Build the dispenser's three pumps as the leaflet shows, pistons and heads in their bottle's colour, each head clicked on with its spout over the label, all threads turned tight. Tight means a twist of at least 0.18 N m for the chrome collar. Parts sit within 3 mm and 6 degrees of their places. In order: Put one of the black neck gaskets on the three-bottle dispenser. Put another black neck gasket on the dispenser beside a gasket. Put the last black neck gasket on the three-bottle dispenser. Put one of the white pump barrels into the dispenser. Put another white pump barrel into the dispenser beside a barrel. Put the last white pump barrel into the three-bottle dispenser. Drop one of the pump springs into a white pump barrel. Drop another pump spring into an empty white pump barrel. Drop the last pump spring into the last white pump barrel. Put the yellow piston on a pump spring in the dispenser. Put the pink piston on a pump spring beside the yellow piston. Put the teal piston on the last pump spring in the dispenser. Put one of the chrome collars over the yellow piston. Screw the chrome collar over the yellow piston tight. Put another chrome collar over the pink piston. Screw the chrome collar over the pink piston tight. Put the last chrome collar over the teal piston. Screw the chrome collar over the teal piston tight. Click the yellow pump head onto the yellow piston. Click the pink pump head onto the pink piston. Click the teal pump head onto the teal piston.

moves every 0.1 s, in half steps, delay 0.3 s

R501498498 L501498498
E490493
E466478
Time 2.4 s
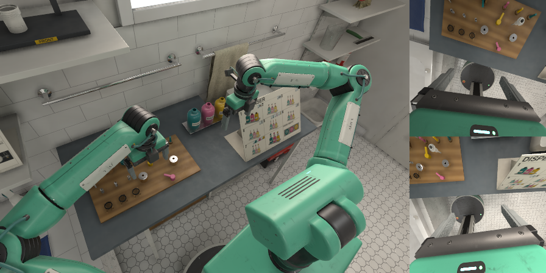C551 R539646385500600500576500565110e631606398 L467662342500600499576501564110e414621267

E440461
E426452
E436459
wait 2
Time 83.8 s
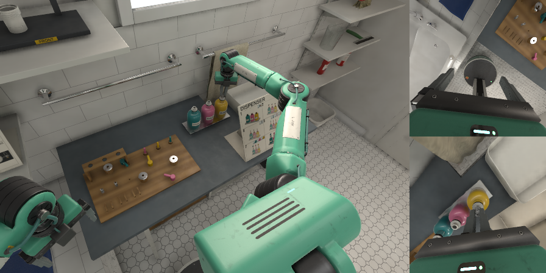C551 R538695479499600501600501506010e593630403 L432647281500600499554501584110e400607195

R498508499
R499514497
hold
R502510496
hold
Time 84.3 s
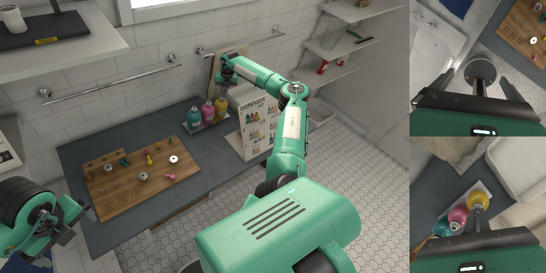C551 R539696479499600501600501506010e593630403 L432647281500600499554501584110e400607195

hold
R502498496
R502488496
R502486496
hold
R501494498
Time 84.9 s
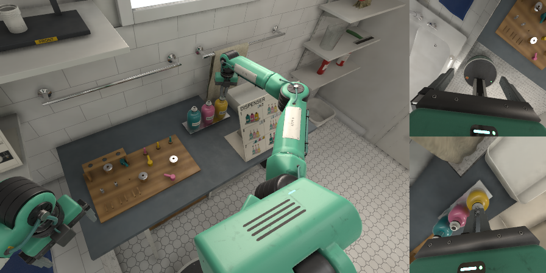C551 R539696479499600501600501506010e593630403 L432647281500600499554501584110e400607195

hold
R499498497
R498498495
R501498494
R505498496
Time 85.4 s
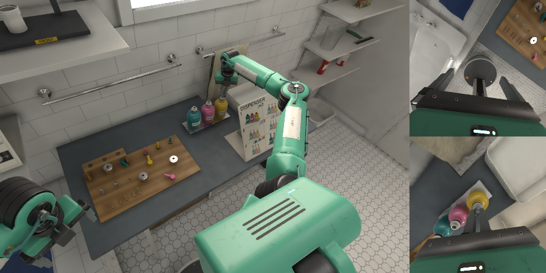C551 R539695480499600501600501506010e593630403 L432647281500600499554501584110e400607195

R504498497
R501500498
R499508497
R499514497
hold
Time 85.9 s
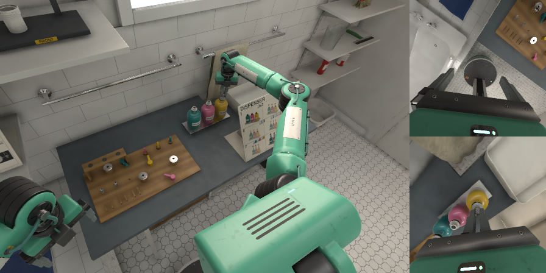C551 R539695479499600501600501506010e594630403 L432647281500600499554501584110e400607195

hold
hold
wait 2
R501498498500500500512
hold
hold
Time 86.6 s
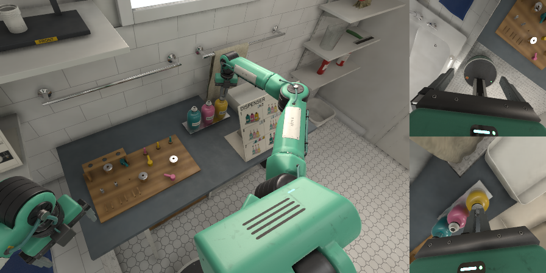C551 R539697479499600501600501506010e593631403 L432647281500600499554501584110e400607195

R500496496
hold
hold
R497484494500498500500
R490458485
R469454465500496500500
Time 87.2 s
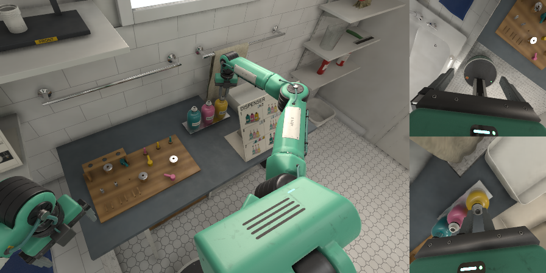C551 R539697479499600501600501506022e593631403 L432647281500600499554501584110e400607195

R444478440500494500503
R428502424500490500500e497494501
R423512421500490500500e489492503
R421512420500490500500e481490505
R422512418498490499500
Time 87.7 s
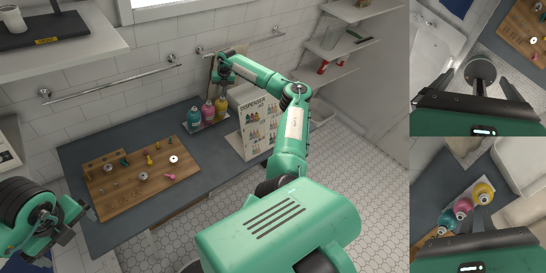C551 R532691472499600501600501509023e595630402 L432647281500600499554501584110e400607195

R422510418499490502500
R422510418499490502500
R424512419500490500500
R422512418500490500500
R422512418499490502500e444482510
